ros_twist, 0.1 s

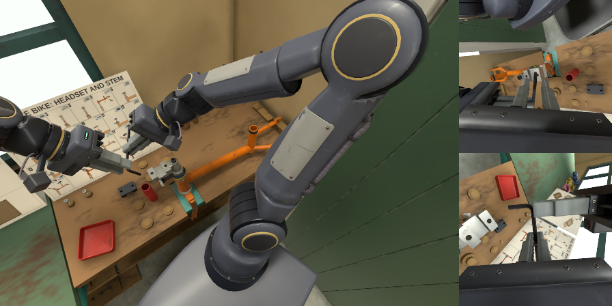R 395 -144 1068, 47 67 -57, 37 44 82, 6. L 367 -100 1072, -37 -44 -82, 52 63 -58, 20. Base. Camera 16 -56 1511, 34 -43 -84, -78 -62 0

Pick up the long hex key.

right_twist: {linear: {x: 0.000, y: 0.000, z: 0.000}, angular: {x: 0.00, y: 0.00, z: 0.00}}
right_gripper: {position: 0.000}
left_twist: {linear: {x: -0.014, y: -0.021, z: -0.039}, angular: {x: 0.00, y: 0.00, z: 0.00}}
left_gripper: {position: 0.020}
cmd_vel: {linear: {x: 0.000, y: 0.000}, angular: {z: 0.00}}
